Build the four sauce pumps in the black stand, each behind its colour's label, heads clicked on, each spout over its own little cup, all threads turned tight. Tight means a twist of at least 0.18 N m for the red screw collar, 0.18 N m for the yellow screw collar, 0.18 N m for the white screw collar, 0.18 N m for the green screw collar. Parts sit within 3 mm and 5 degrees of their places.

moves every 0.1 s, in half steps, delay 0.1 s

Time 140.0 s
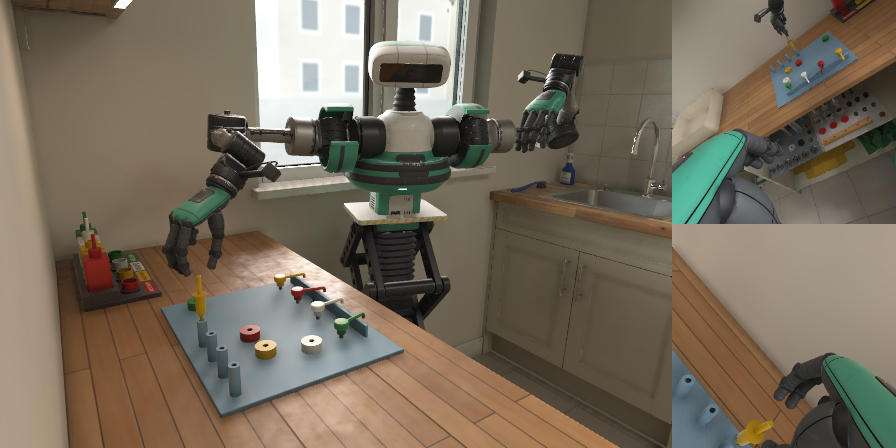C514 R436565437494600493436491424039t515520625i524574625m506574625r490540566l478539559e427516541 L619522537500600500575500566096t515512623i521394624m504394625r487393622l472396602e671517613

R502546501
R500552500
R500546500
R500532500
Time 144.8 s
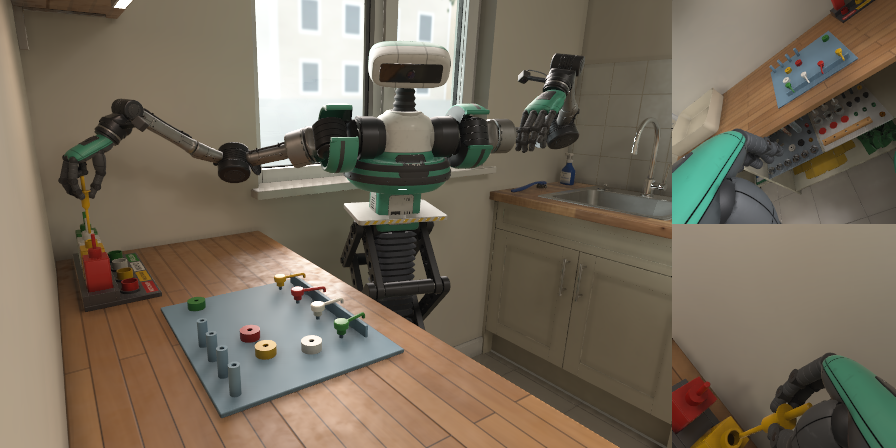C514 R352548506490599497436491424009t515536623i523559624m505561624r490542556l478541551e421540583 L619522537500600500575500566096t515512623i521394624m504394625r487393622l472396602e671517613

R500542500
R500552500
R500558500
R500554500
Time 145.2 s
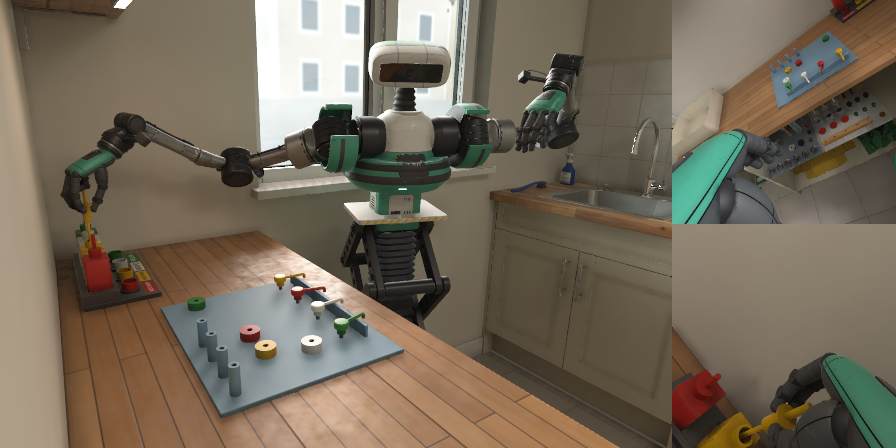C514 R353557506489599497436491424009t515536623i523559624m505561624r490542556l478541551e422544586 L619522536500600500575500566096t515512623i521394624m504394625r487393622l472396602e671517613

R500546500
R500536500
R500530500t499510496i499494498m501493498r500501500
R500526500
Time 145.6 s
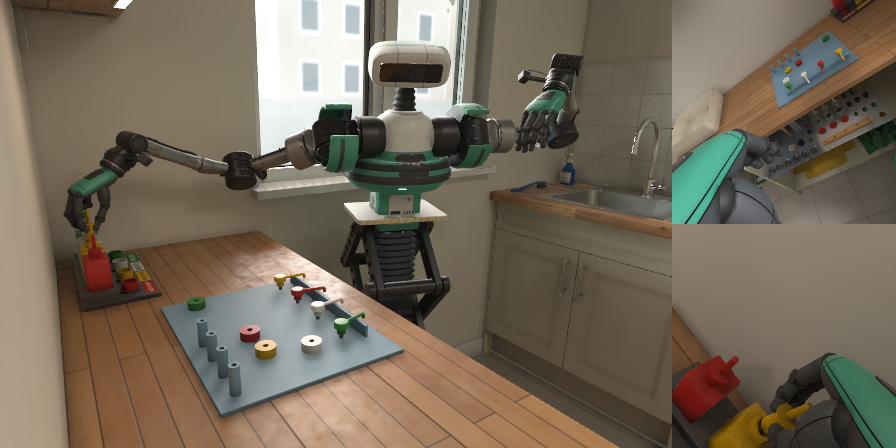C514 R353567506489599497436491424009t515536623i523559624m505561624r490542556l478541551e424547588 L619522537500600500575500566096t515512623i521394624m504394625r487393622l472396602e671517613

R502524501
R500514500
hold
hold
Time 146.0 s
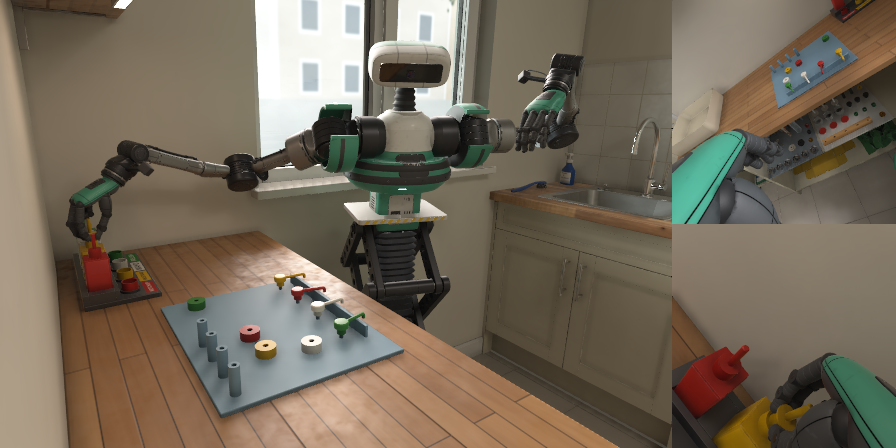C514 R353572506489599496436490424009t514535623i523558624m507561625r490543556l478541551e425548589 L619522537500600500575500566096t515512623i521394624m504394625r487393622l472396602e671517613

Rt501509498i499496499m499495498
Rt500503499i500499499m500498499
Rt500499500i500501500m500501500
R500500500500502500500t500499500i500501500
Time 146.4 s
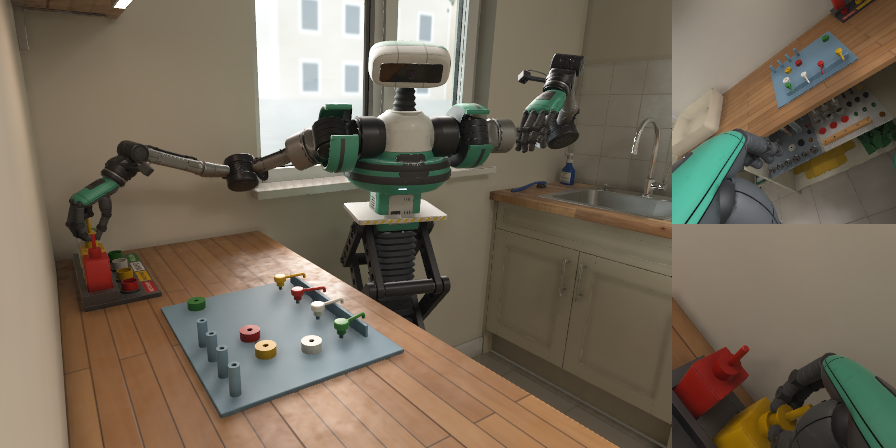C514 R353572506489599497436490424011t514535623i524559624m507561625r490543556l478541551e425548589 L619522537500600500575500566096t515512623i521394624m504394625r487393622l472396602e671517613

Rt500498500i500502500m500502500
R500500500500498500500t500498500i500503500m500502500
Rt500494500i500506500m500506500r500499501l500499501
R499494502500502500500t501485500i500512501m500512500r500500503l501498503e501504496
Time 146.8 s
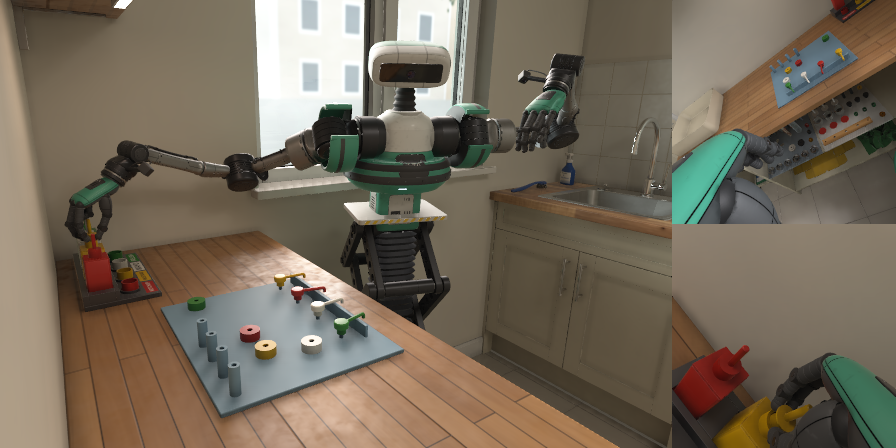C514 R353572506489599497436490423016t514532623i524562624m507564625r490543556l478541551e425548589 L619522537500600500575500566096t515512623i521394624m504394625r487393622l472396602e671517613

R500468500t501483501i500515501m500515500r500499504l501498505e497498490
R506440499500500500500t501488501m500510500r500499503
R536436494501496498500r500497504
R569450486501494498500i500502500r500498504l500501503
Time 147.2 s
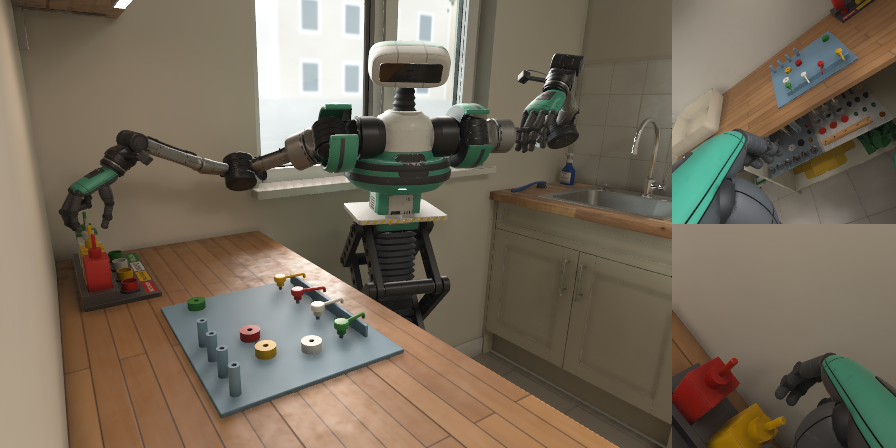C514 R354564506489599496436490424047t515516624i524577625m507578625r490541561l479539555e424547588 L619522536500600500575500566096t515512623i521394624m504394625r487393622l472396602e671517613

R587474472501492498500i500501500l500500503
R592492458503490500500r500500502e503508502
R594504450504488498500r500500502l500500502e500506493
R591510443502486497500e498502489
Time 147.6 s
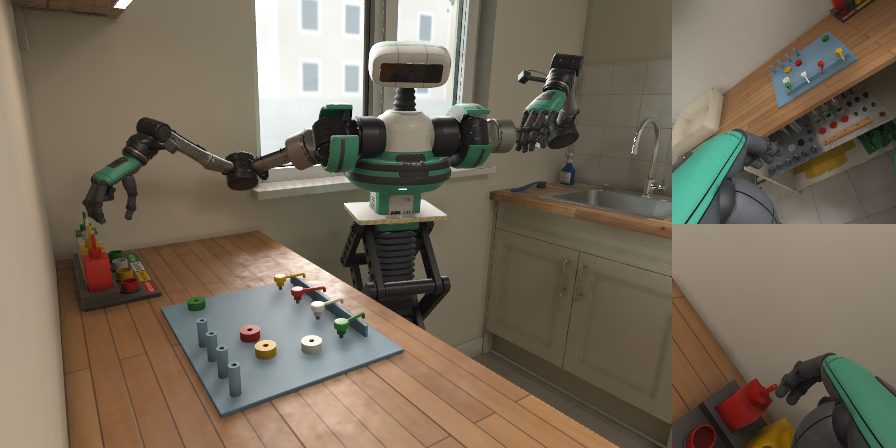C514 R373559499489599497441491420049t515515624i524578625m507579625r490540565l479539558e424547590 L619522537500600500575500566096t515512623i521394624m504394625r487393622l472396602e671517613

R590514442501486496500e495494484
R588514440501486496500e494494478
R586516439502484497500e492490474
R585518438502484497500e490484470
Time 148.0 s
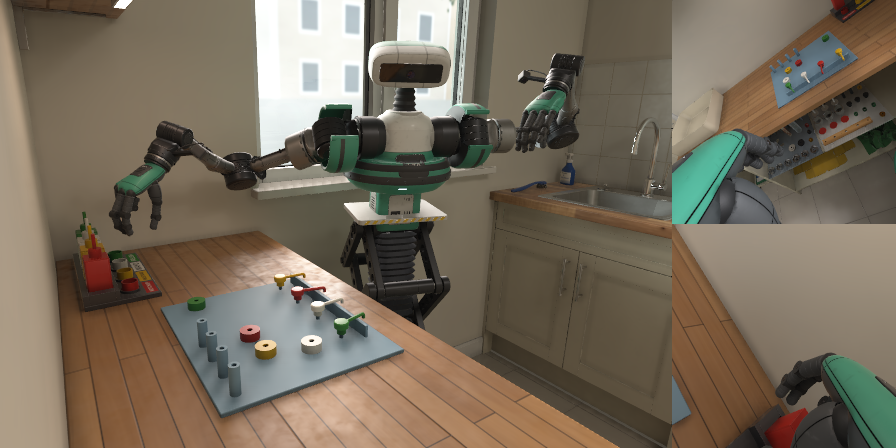C514 R392562487492600498450494414049t515515624i524578625m507579625r490540566l478539560e424547587 L619522537500600500575500566096t515512623i521394624m504394625r487393622l472396602e671517613

R585520438501484496500e490484466
R583522437501484496500e490480463
R583522437500484497500e491478459
R582524439501484498500e491474454
